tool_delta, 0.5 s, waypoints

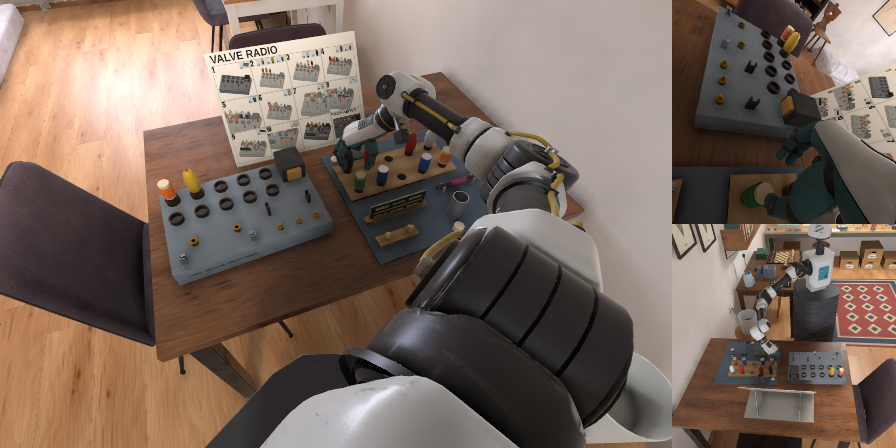R 62 587 615, 0 100 0, -99 -1 13, 42, tips 15 18 124, 23 75 126, 6 76 126, -10 40 66, -21 39 60. Base. Head -49 53. Camera 698, 2 81 59, 100 -2 0

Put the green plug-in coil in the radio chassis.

R496485510500501497500t500499500i501500500r500500500l500500500 B500500500 E500500
